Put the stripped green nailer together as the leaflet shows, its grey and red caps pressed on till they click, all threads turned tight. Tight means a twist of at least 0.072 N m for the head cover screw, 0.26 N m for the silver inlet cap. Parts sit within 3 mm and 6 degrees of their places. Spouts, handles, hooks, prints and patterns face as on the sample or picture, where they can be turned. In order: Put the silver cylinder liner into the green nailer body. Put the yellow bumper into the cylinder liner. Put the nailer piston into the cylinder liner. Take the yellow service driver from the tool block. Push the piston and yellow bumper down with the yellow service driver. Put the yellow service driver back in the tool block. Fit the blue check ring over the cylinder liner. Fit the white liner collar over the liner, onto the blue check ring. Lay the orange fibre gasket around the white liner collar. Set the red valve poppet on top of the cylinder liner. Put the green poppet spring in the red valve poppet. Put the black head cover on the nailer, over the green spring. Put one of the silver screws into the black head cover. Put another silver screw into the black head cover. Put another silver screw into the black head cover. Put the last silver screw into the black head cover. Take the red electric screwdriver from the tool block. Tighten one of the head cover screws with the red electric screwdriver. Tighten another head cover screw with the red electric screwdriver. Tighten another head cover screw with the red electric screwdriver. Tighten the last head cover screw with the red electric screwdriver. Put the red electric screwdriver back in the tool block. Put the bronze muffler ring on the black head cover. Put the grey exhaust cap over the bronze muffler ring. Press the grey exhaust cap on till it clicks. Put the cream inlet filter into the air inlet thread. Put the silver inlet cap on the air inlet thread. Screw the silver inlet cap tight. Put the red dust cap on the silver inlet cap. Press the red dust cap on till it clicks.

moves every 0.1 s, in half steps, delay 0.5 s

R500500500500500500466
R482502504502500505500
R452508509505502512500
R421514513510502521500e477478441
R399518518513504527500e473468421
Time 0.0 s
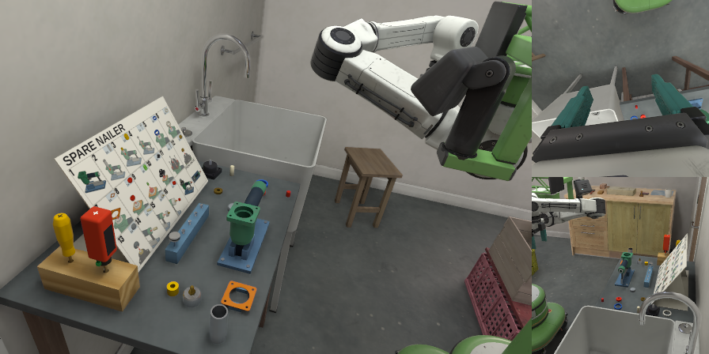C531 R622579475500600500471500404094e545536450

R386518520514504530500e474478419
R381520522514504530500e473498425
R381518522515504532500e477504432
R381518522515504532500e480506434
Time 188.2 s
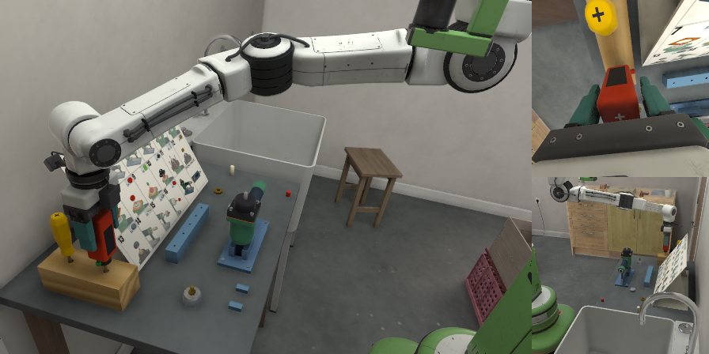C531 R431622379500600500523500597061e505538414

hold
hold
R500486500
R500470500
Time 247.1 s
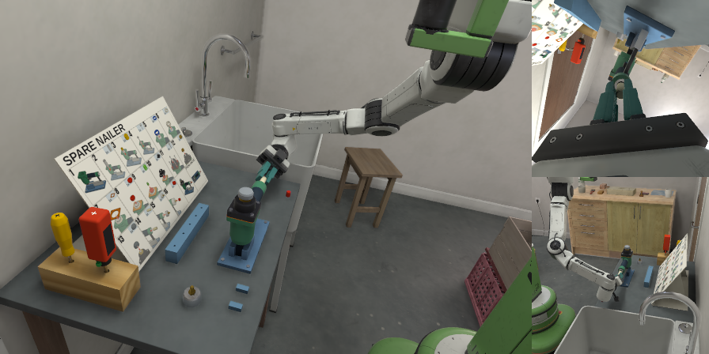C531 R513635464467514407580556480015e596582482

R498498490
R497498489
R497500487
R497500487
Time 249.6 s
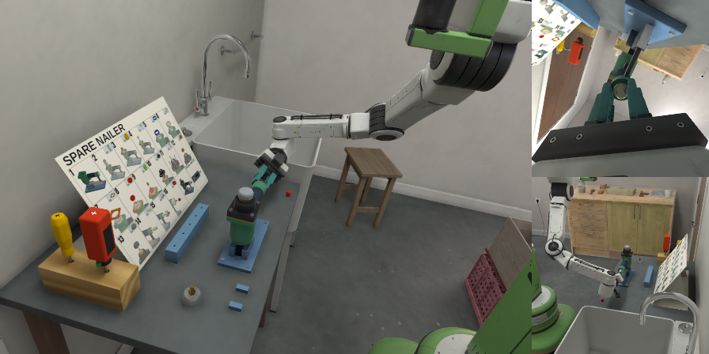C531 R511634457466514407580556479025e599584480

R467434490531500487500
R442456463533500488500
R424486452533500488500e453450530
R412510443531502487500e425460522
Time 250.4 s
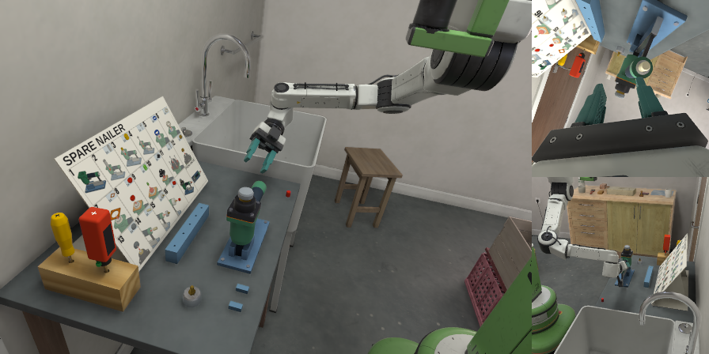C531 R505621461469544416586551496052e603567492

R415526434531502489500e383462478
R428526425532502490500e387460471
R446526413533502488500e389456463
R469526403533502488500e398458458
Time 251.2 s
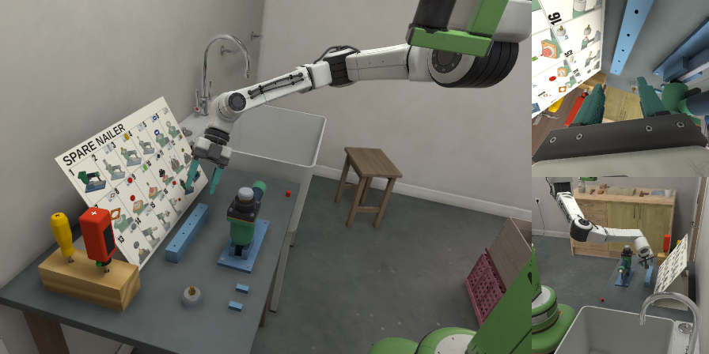C531 R469630434480580444593533514053e561552491

R525520396528500490500e427500424
R526520397531500489500e422500408
R526520401531502489500e423502395
R523524408528502490500
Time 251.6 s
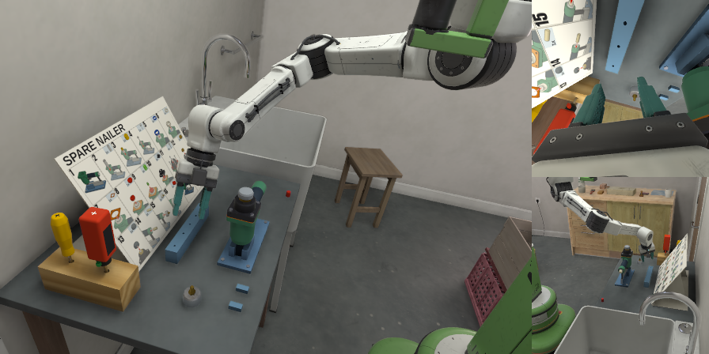C531 R467634415486591461596523519053e541545481

R520528422525500490500
R514532451517500493500
R507532479
R502522496
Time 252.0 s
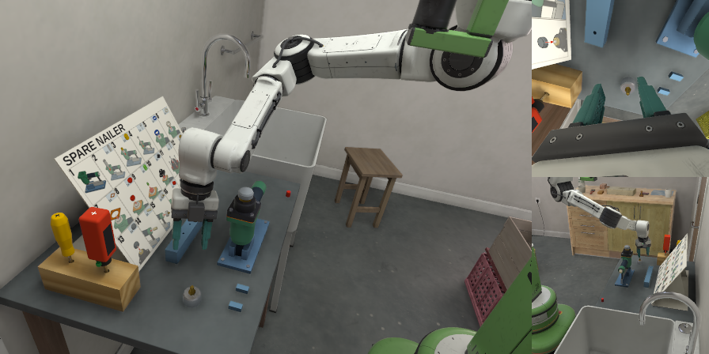C531 R473638394493598481597511523053e525545465

R500508500500500500500
hold
hold
hold
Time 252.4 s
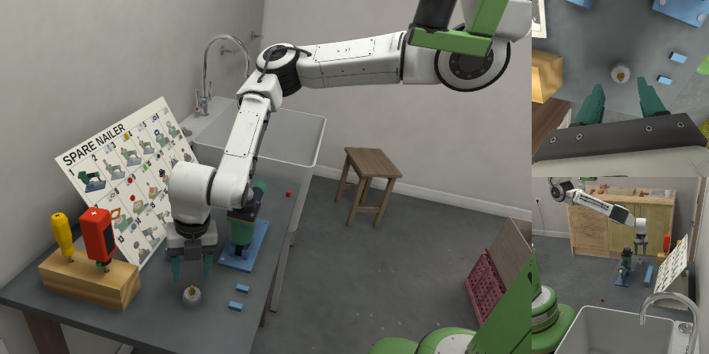C531 R477645377500600499597500523053e515547446

hold
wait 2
R502504501500506500500
R502508501500514500500
R502514501502522501500
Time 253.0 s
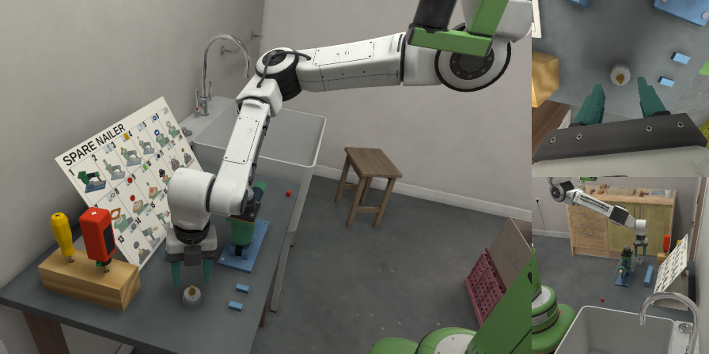C531 R477647377500600500597500523053e515549444

R500516500502528501500e500514491
R501522498500524500500
R501526498500518500500
R500534500
R500540500
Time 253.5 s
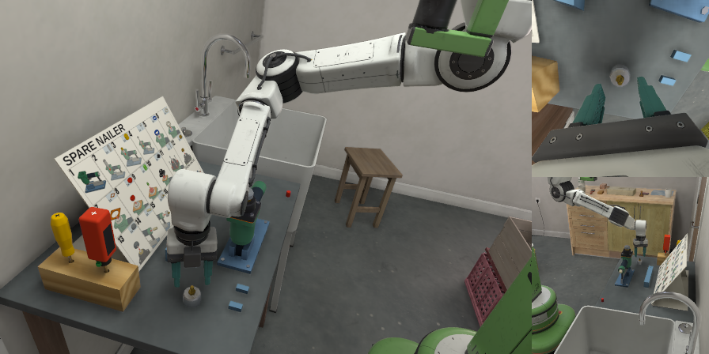C531 R477648377500600500598500518053e515550444

R500540500
R501534498
R500520500
hold
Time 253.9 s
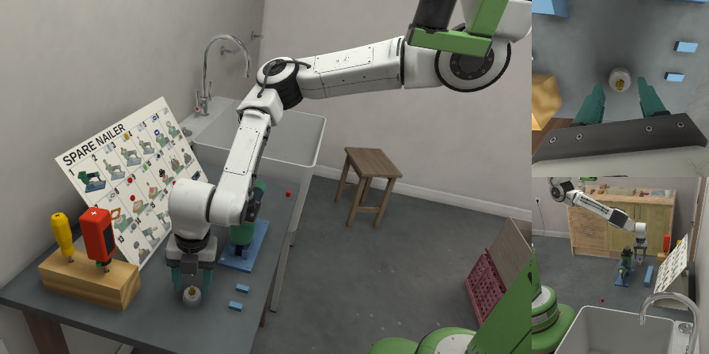C531 R477653377500600500600500501053e516554443

hold
R502498501500500500474
hold
hold
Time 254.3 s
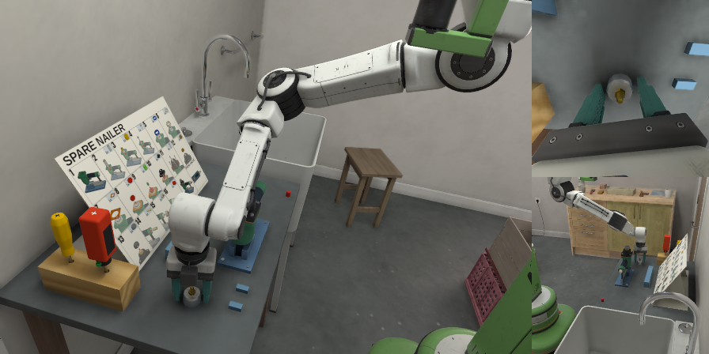C531 R477661377500600500600500501053e517559440

hold
hold
hold
hold
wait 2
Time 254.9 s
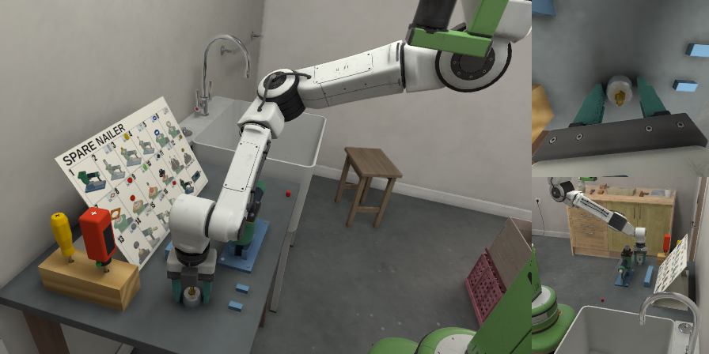C531 R477661377500600500600500501049e517560440

hold
R500494500
R500484500498502499500
R501466503494508495500e499478520
R503452508488514489500e502474535
R505444521481518485500e513476554
R508444536478522482500e525480569
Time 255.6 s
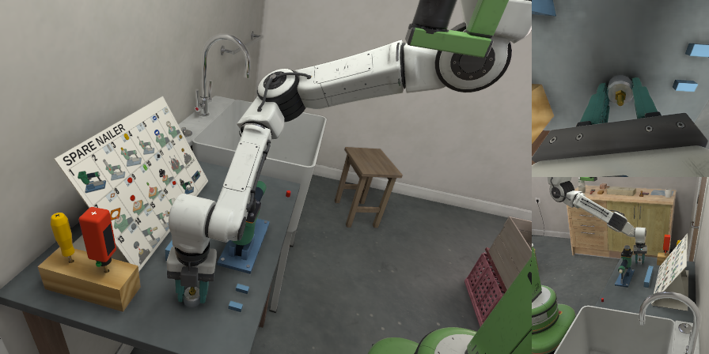C531 R477661377500600500600500501038e517560440

R508450545476524481500e533486571
R508462549474524480500e538496567
R507470560474524480500e543500565
R508472567476524481500
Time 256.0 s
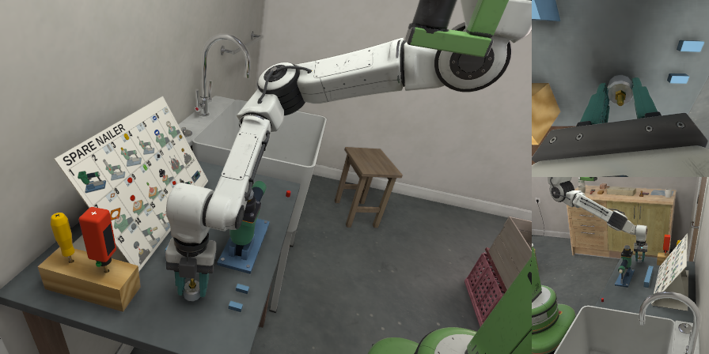C531 R477655378504600496600496495038e517556444

R508474572476524481500
R509476574476524481500
R509476579476524481500
R509476579476524481500e546508542
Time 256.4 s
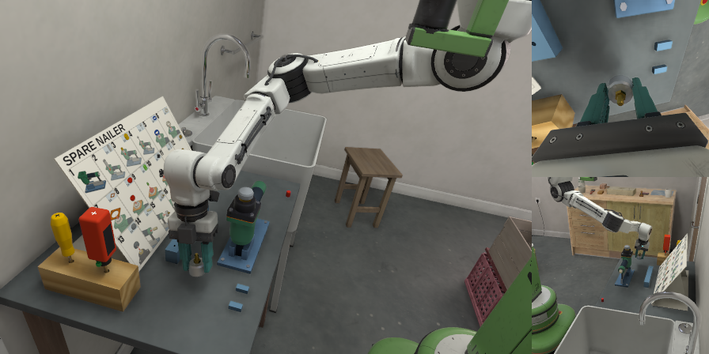C531 R479645387514596477596481481038e524554458

R511476575476524481500e542506535
R514474573476524481500e544510532
R521474572476524481500e547510531
R527474570476524481500
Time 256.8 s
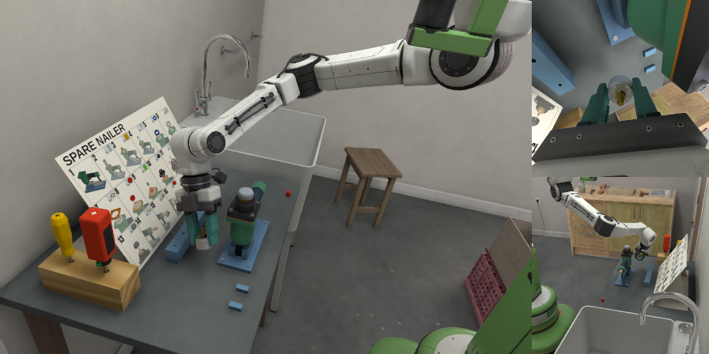C531 R481640401521588457588464469038e534555471

R532474568476524481500
R536474566474524480500
R542474562474522480500
R548474561476522481500e557508525
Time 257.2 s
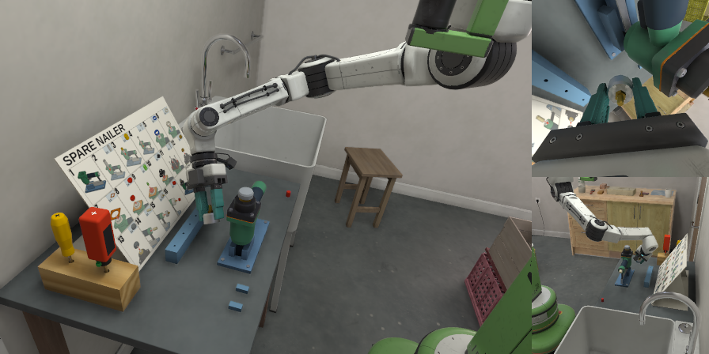C531 R483635417523576439576447462038e545557479

R550474560476524481500e561504525
R552472561476524481500e563506521
R553474559476524481500e565510518
R551474558476524481500e560510515
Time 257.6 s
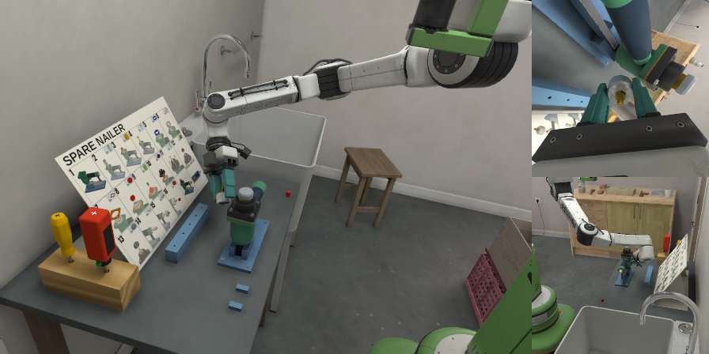C531 R489629432520560423560430461038e556560485

R548478556474522480500e552510509
R541484551474522480500
R538492544476524481500
R533500540476524481500
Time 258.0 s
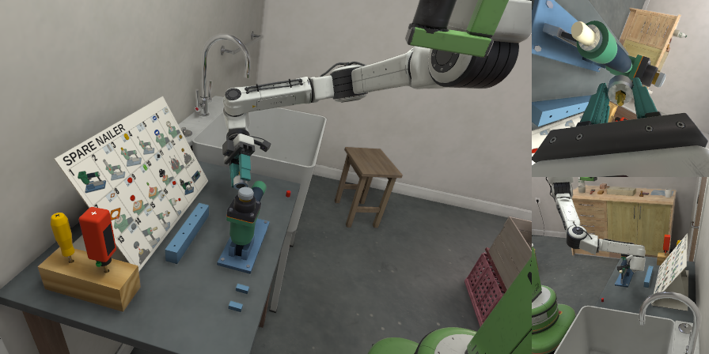C531 R499624445512543411543417466038e569562490

R527522534476524481500
R518544527476524481500
R506552514478522482500
R497550501479520485500e488550462
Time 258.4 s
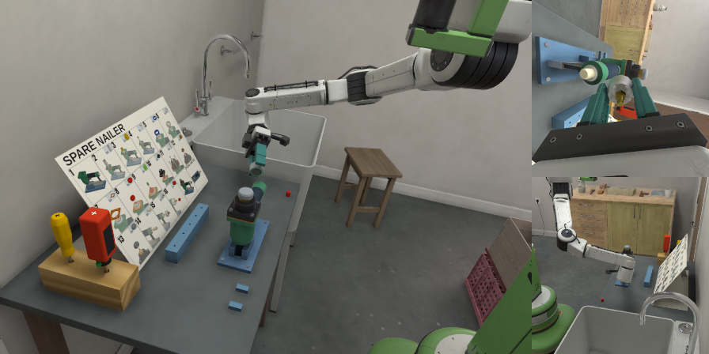C531 R509620456501526403526406476038e581564492

R495540488486514488500
R495528484492508494500
R497514489
hold
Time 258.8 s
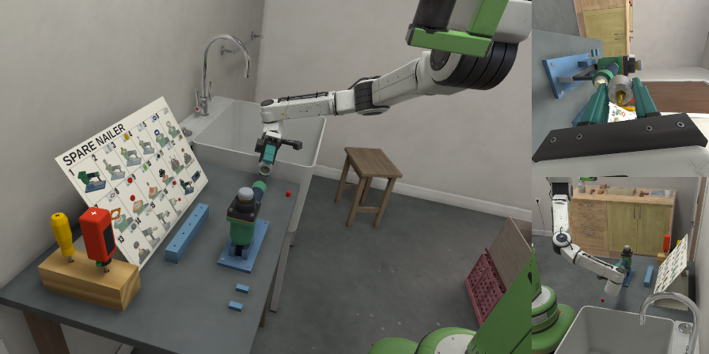C531 R515624464486509401509401489038e587571489

hold
hold
R499498497
R496496495
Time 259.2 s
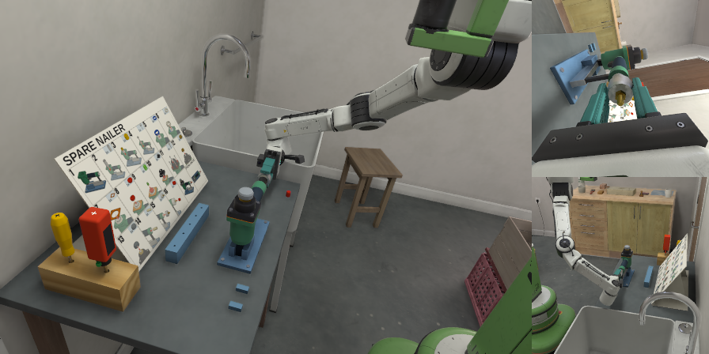C531 R514632463476500403500400500038e584579483

R495496493501502498500
R497498489
R499498488500500500500
R497500487
R497500489
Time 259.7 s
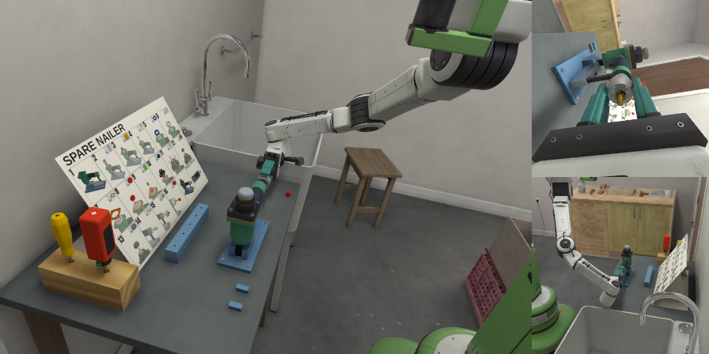C531 R514633462476500403500400500038e584580483

R497500487
R497498487
R498498490
R498500495
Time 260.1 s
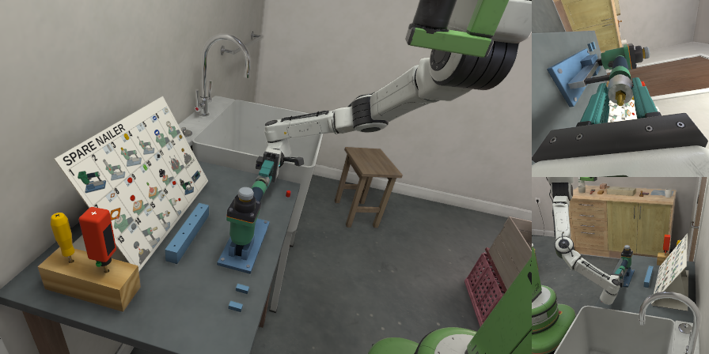C531 R513633460475500403499400500038e586580483

hold
hold
R501498498489500456500e504504497
R501498498480500413500e503502499
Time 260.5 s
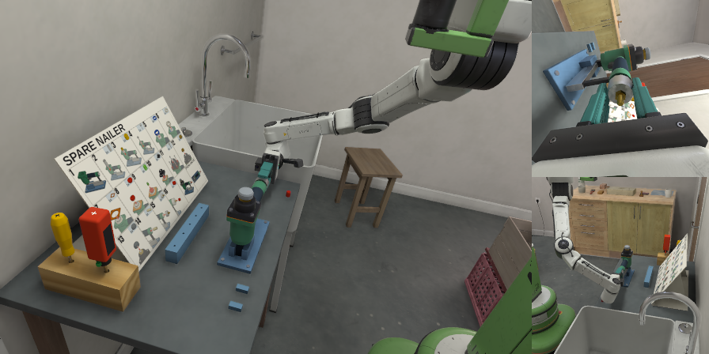C531 R513633457475500403499400500038e587581482

R501498498474500394500e502500501
R501498498473502391500e504502502
R501498498473500391500e503502499
R501500498473500391500
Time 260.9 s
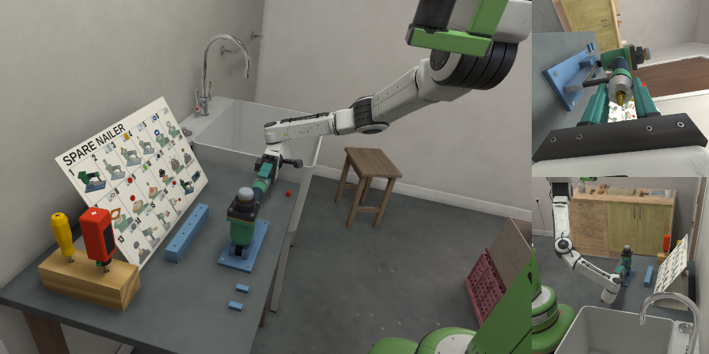C531 R513633457475500403496400501038e587581482

R501500498474500390500e500498500
R501500498474500390500e504504497
R501500498473502391500e503502499
R501500498473502391500e501498503
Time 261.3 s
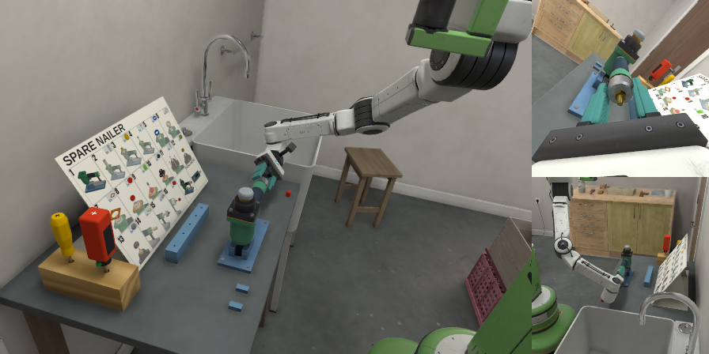C531 R512633457475501403430431518038e588581482

R501500498474500390500e502498501
R501500498474500390500e504498500
R503500499473502391500e504498502
R503500499473502391500
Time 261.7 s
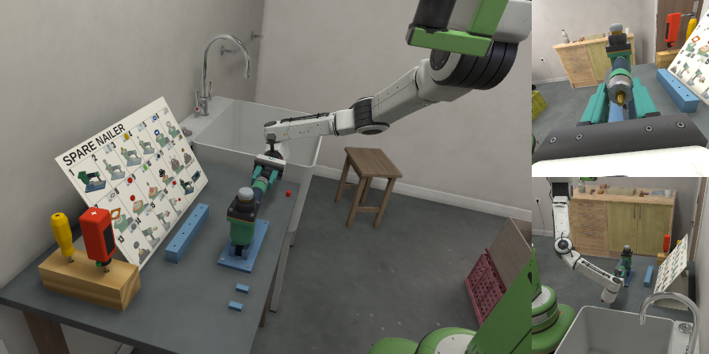C531 R512633457476501403403505524038e587581482

R503500499474500390500
R503500499476500398510
R503498499487500435509
R503498499495500475500
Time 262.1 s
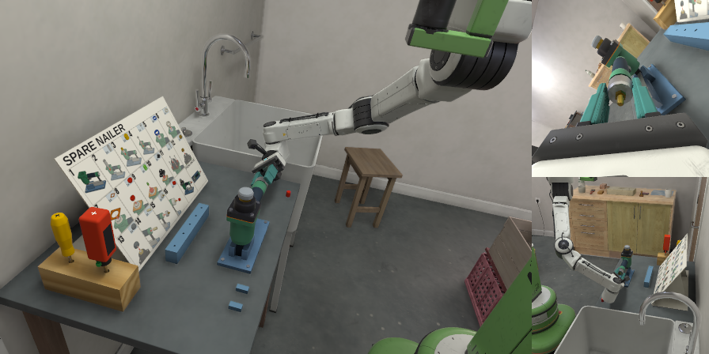C531 R512633457476500403437576516038e587581482

hold
hold
hold
R500500500503498506500
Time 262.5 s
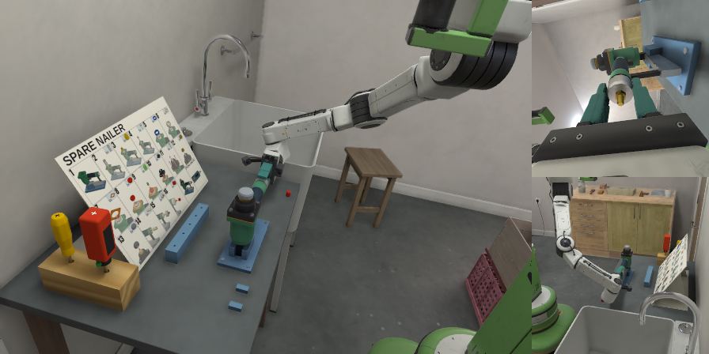C531 R512633457475500403498600501038e585578484

R500500500512498542500
R500500500520500583500e511520488
R500500500525500605500
R500500500525500608500
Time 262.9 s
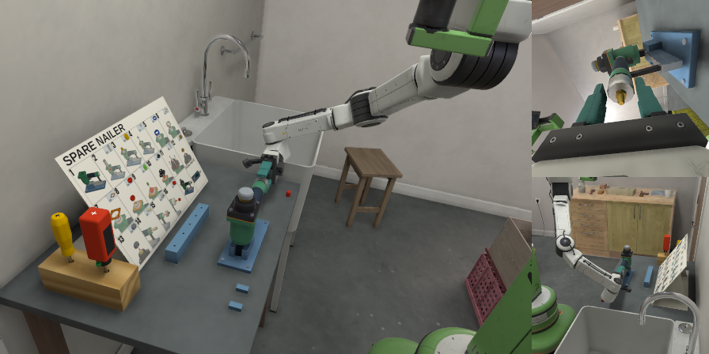C531 R513633457475500403509600498047e585577485

R501500498527500609500e515528481
R501498498527500609500
R500498500528500607500
R500500500526498606500
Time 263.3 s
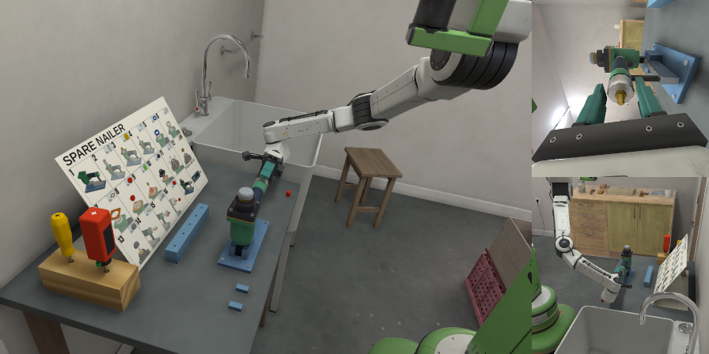C531 R512633457476501403470595508047e586579483

R500500500527498609500e501522480
R500500500527500609500
R500498500525500608500
R501498498525498608500e498518479
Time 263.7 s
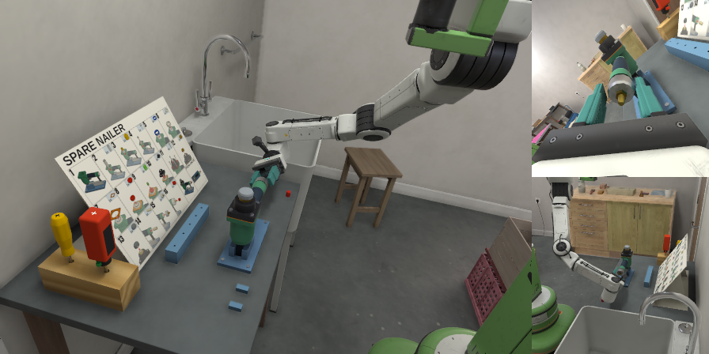C531 R513633457475501403417552521047e589585479

R501500498528498607500
R500500500528500607500
R500500500527500609500e494514481
R500500500527498609500
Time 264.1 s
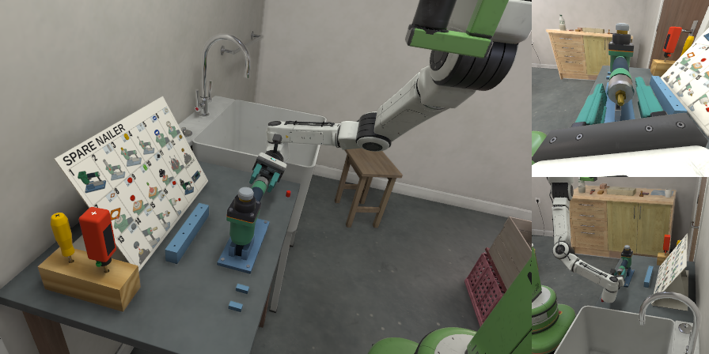C531 R512633457475501403409465523047e590590474

R500498500527498609500e497504494
R499500497525500608500e500502500
R500500500525500608500
R500498500527500609500e500500500
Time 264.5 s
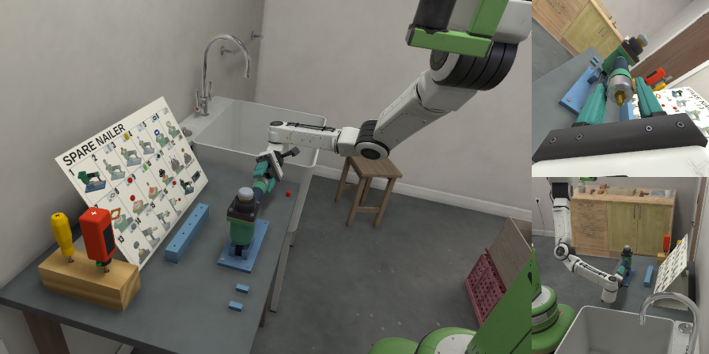C531 R512633457475501403461408509047e590594469

R500498500528500607500e501498503
R501498503528500607500e501494507
R501500498527498609500
R501500498527498609500e499500502
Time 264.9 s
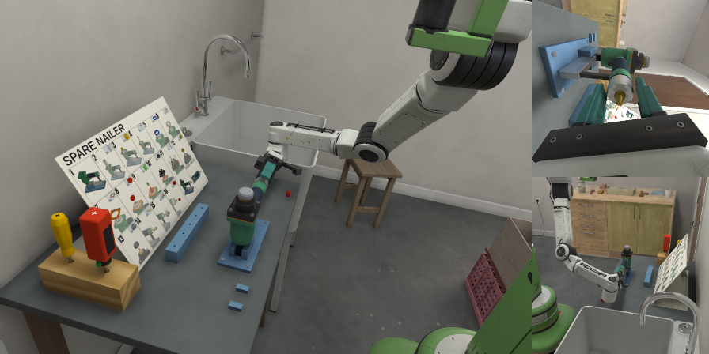C531 R512633457475500403537408490047e589595468

R501500498527500609500e502500501
R501500503525500600500e503494508
R500500500516500565500
hold
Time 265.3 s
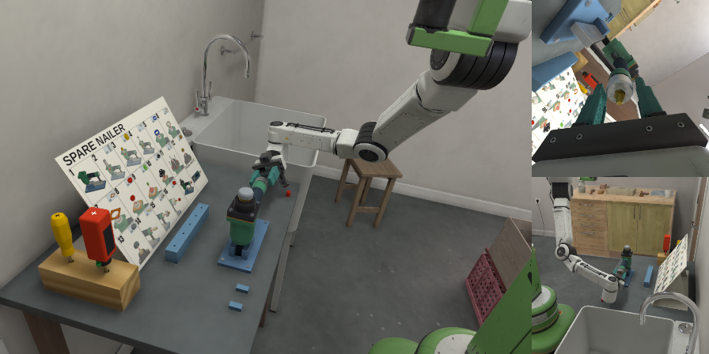C531 R512633457476500403590464477047e589595468

hold
R500500500500500500479
hold
hold
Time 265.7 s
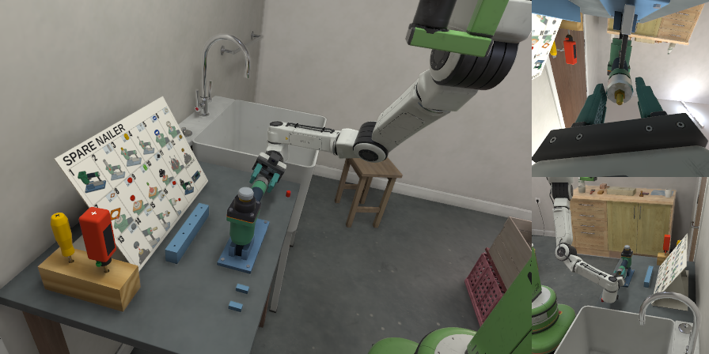C531 R513633457476500403592531477047e589595468

hold
hold
hold
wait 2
R501498498489500456500e503490513
